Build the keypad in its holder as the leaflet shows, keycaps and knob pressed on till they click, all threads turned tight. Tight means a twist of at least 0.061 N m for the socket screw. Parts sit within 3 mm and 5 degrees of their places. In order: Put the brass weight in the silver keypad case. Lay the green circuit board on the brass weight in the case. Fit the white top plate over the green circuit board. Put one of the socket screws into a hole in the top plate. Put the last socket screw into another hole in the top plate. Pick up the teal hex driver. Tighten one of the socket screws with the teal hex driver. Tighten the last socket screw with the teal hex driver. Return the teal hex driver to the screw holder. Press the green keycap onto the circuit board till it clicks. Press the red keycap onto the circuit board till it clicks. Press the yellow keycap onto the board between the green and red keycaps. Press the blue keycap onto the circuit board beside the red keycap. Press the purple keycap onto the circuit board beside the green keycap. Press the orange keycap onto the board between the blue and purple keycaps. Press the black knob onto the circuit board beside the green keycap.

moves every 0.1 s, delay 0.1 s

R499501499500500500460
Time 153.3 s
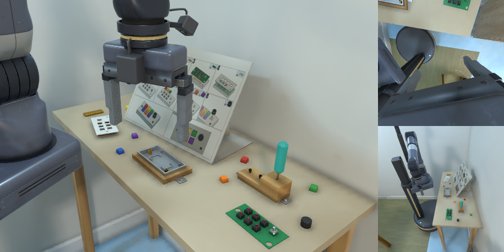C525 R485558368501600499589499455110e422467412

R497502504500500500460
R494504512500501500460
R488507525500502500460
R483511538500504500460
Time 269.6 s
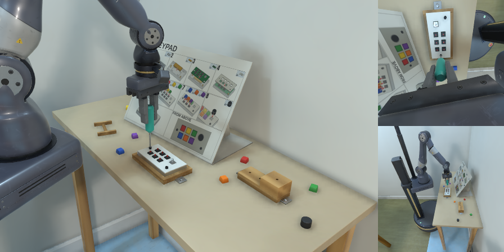C525 R475598464500600500429500430024e431470441

R500502499499555499500
R500502499499555499500
R500502498499555500500
R500502498500554500500
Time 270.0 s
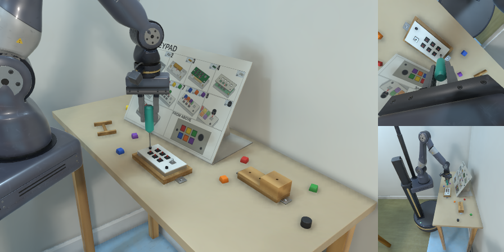C525 R475598464500600500400500505024e432470441

R500502498499545500500
R499502499499531500500
R499500499
R499499499500499499500
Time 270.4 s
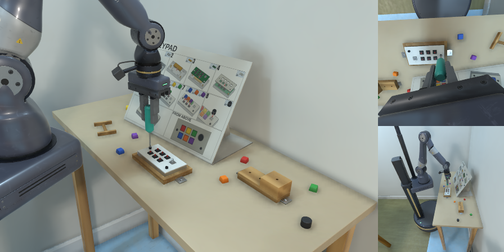C525 R475598464500600500424500565024e432470441

R499497499500486500500
R500496499500475500500
R500498499500461500500
R499500499501451500500
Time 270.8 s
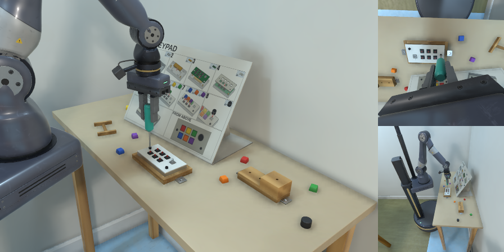C525 R475597464500600500414500551024e431470441

R499500499501447501500
R499500498500446500500
R499500499500445500500
R499500499501445501500
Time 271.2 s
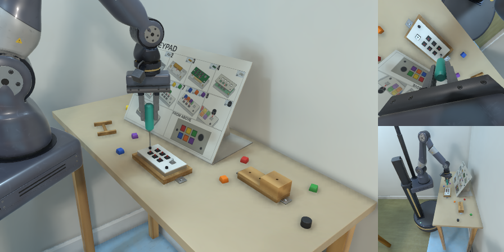C525 R475597464500600500403500476024e430470441

R500500499501445501500
R500501498501446500500
R499501499500446500500
R499500499500445500500
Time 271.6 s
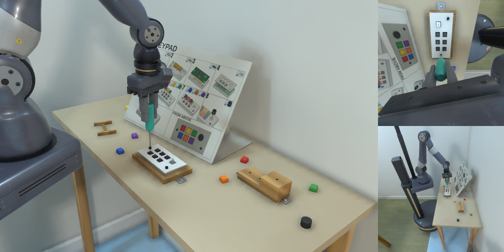C525 R475597464500600500451500413024e431470441

R500500499501445500500
R500500498501445500500
R500500498500446500500
R500500499500445500500
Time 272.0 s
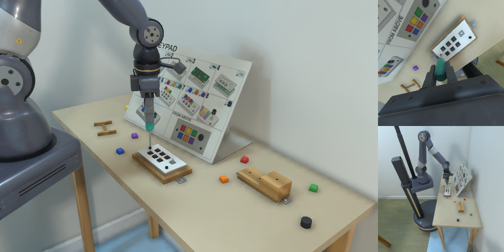C525 R475597464500600500531500405024e430470440

R500500499500445500500
R499501499501445500500
R499501499501446501500
R500500499500445500500
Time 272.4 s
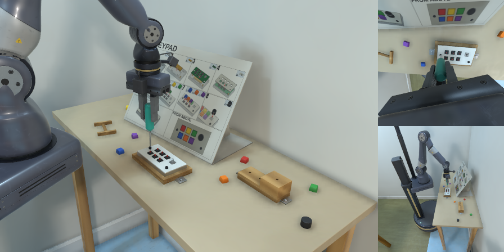C525 R475597464500600500591500458024e430470440

R501500499500445500500
R500500499500445500500
R500500499501445500500
R499500499501446500500
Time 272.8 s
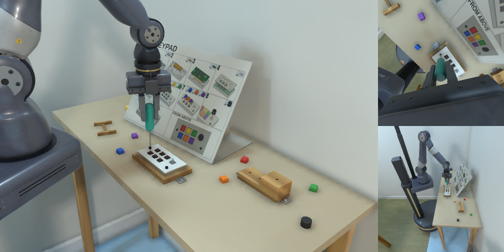C525 R475597464500600500592500539024e431470441

R499500499500446500500
R500500500500447500500
R500501500501456500500
R499501499501469500500
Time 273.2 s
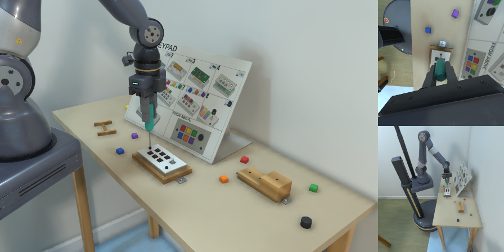C525 R475597464500600500535500594024e430470441

R499500498500484500500
R500500499500494500500
hold
hold
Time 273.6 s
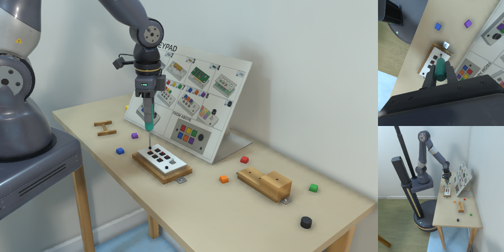C525 R475597464500600500506500600024e431470441

R499501499
R499502499500501500500
R500503499500502500500
R500504499500504500500
R500503499500513500500
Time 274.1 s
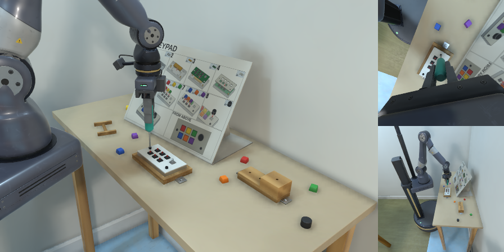C525 R475598464500600500507500600024e431470441

R499502499500524500500
R499502498500538500500
R499502498500550500500
R499502499499555500500
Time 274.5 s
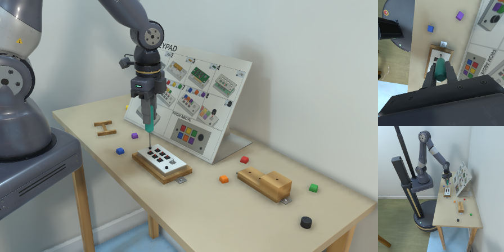C525 R475598464500600500542500591024e432470441

R499502499499556500500
R499502499500556500500
R499502498500556500500
R499502499500556500500
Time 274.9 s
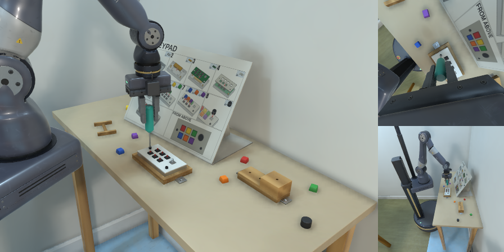C525 R475598464500600500595500531024e432470441

R499502499499555500500
R499502499499556500500
R500502499500556500500
R499502499500556499500
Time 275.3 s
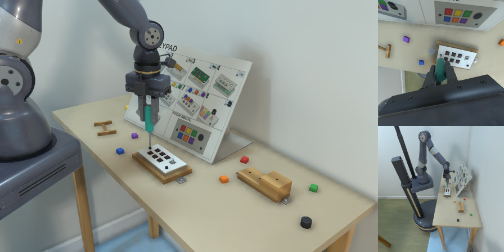C525 R475598464500600500587500451024e432470441

R499502499499557499500
R500502499500557500500
R500502499500556500500
R500502499499556499500
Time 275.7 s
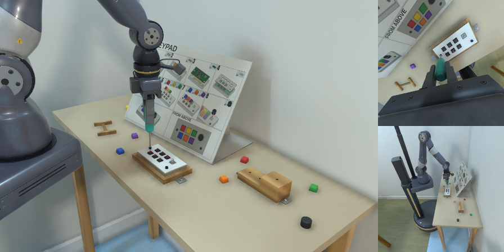C525 R475598464500600500522500402024e432470441

R500502499499556499500
R500502499500556499500
R500502499500556500500
R500502499499555500500
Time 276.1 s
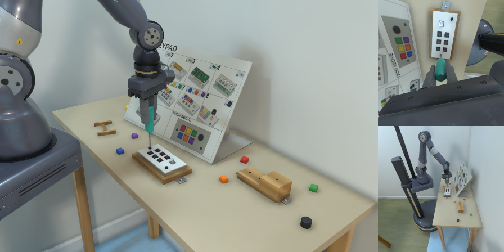C525 R475598464500600500442500418024e432470441

R500502499499556500500
R500502498500556499500
R500502498500556499500
R500502499499556500500
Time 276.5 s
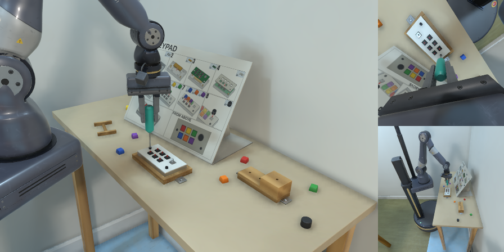C525 R475598464500600500401500487024e432470441

R500502499499553500500
R499502498499544499500
R499502498500532499500
R500501499
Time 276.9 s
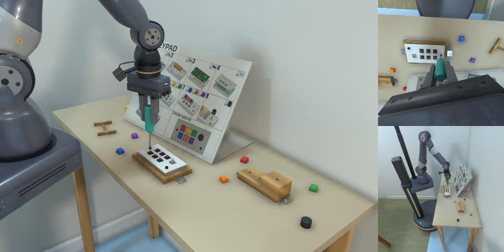C525 R475598464500600500420500560024e432470441

R500499499500499500500
R500498499500485500500
R499497499500475500500
R499498499500462500500
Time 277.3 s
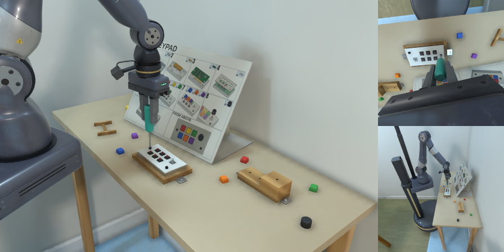C525 R475598464500600500422500562024e431470441

R499499499500451500500
R499500499501447500500
R499500499501446501500
R500500498500446501500
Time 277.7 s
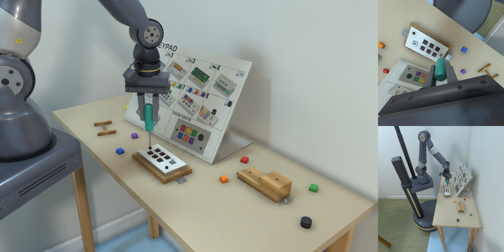C525 R475597464500600500400500499024e431470441

R500500499500445500500
R499501499501445500500
R499501499501445500500
R499500498501445500500
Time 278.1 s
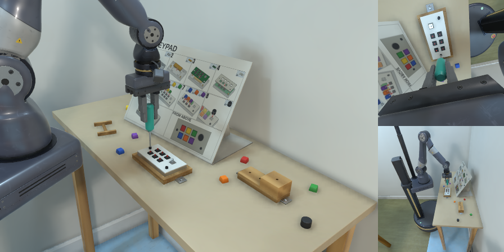C525 R475597464500600500432500427024e431470441

R499500498500445500500
R500500499500446500500
R500500499500445501500
R500500499500445501500
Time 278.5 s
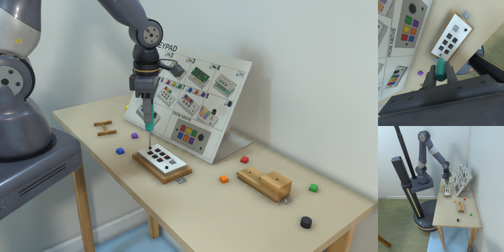C525 R475597464500600500507500400024e430470441

R500501499501445500500
R499501499501445500500
R499500498500445500500
R500500499500445500500
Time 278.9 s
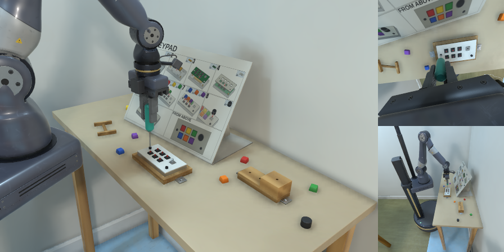C525 R475597464500600500578500438024e431470441

R500500499501445500500
R500500499501446500500
R500500499500445500500
R500500499500445500500
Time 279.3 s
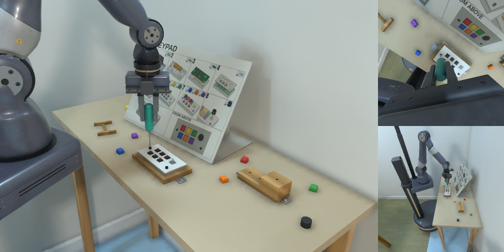C525 R475597464500600500599500515024e431470441

R500500499501446500500
R500501499501445500500
R500501499500447500500
R500500500500457500500
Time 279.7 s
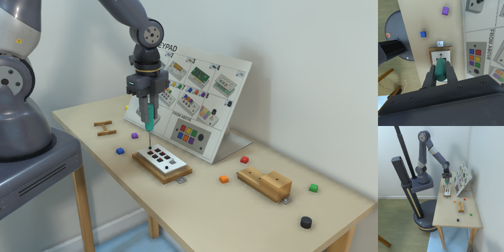C525 R475597464500600500555500583024e431470441

R499500500500469500500
R499500499500483500500
hold
hold
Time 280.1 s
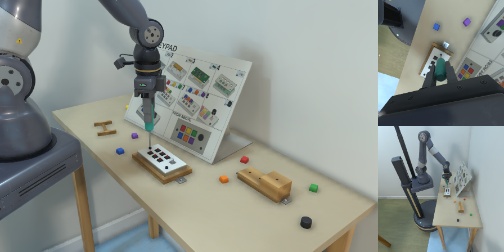C525 R475597464500600499510500599024e431470441

hold
R500501499
R500503499
R499504499500501500500
R499503499500504500500
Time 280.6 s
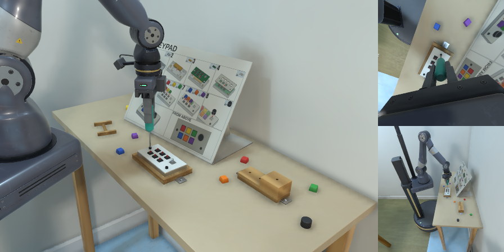C525 R475598464500600500510500600024e431470441

R499503499500513500500
R500502499500524500500
R499502498500539500500
R499503498500550500500
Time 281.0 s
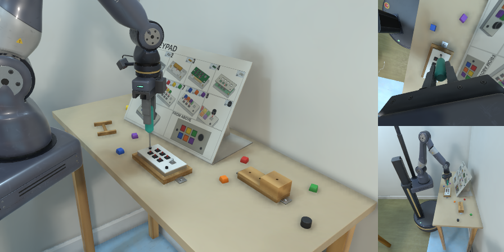C525 R475598464500600500529500596024e432470441

R499503499500554500500
R499503499499556500500
R499503499499556500500
R499503498500556500500
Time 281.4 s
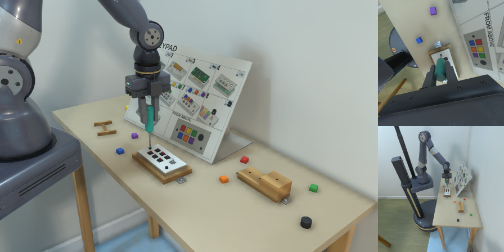C525 R475598464500600500588500547024e432470441

R499503498500556500500
R499503499500556500500
R499503499499555500500
R499503499499556500500
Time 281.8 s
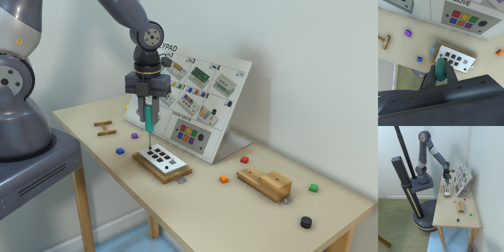C525 R475598464500600500594500466024e432470441

R499503499499556500500
R499503499499556499500
R499503499499556499500
R500503498500557500500
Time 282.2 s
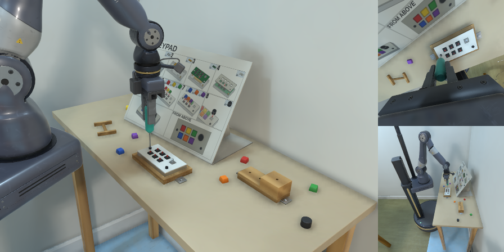C525 R475598464500600500539500408024e432470441

R500503498500556500500
R500503499499556500500
R499503499499556500500
R500503499499556499500
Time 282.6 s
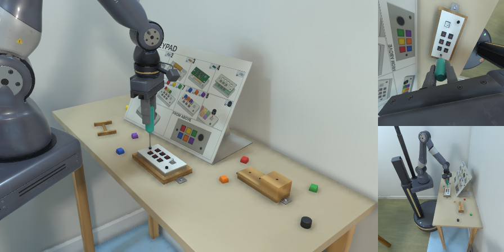C525 R475598464500600500458500409024e432470441

R500503499499556499500
R500503498499556500500
R500503498500556500500
R499503498499556499500
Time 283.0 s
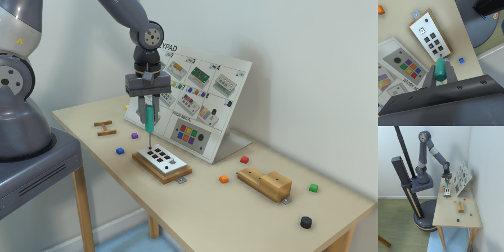C525 R475598464500600500405500470024e432471441

R499503499499557500500
R500500499500491500500
hold
hold
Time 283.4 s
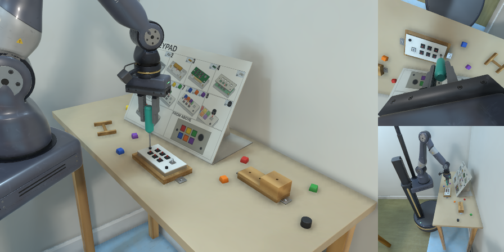C525 R475598464500600500402500518024e432471441

hold
hold
R500501499500512500500
R499501499500523499500
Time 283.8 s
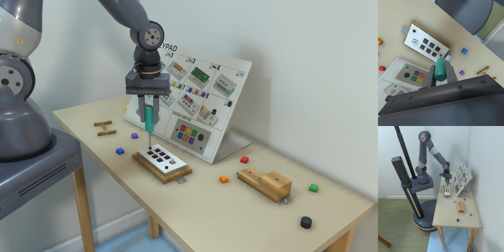C525 R475598464500600500400500503024e432471441

R499501499500526499500
R500501499500524500500
R500501499500515500500
R500501498500506500500
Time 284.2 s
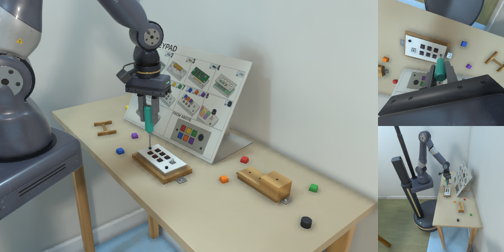C525 R475598464500600500407500537024e432470441

hold
hold
hold
R499501499500495500500
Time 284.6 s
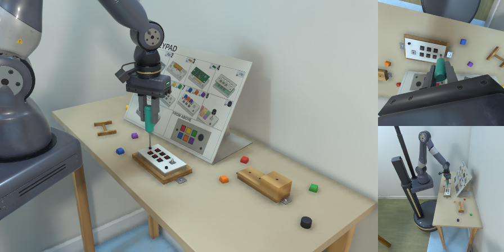C525 R475598464500600500409500541024e432470441

R499500499500490500500
R499499499500491500500
R500498499500495500500
R500496499
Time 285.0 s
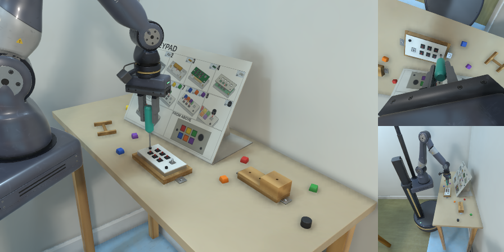C525 R475598464500600500405500532024e431470441

R500495499
R502490498500498500500
R505484496500494500500
R514478491500484500500
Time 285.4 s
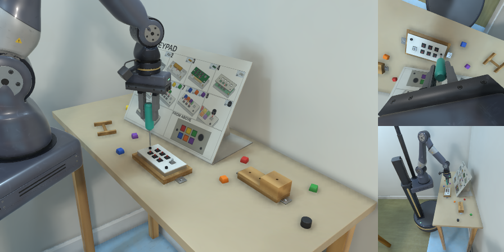C525 R475596464500600500404500529024e430470440

R524476486501473500500
R532482481501464500500
R537490478500458500500
R539495478500455500500
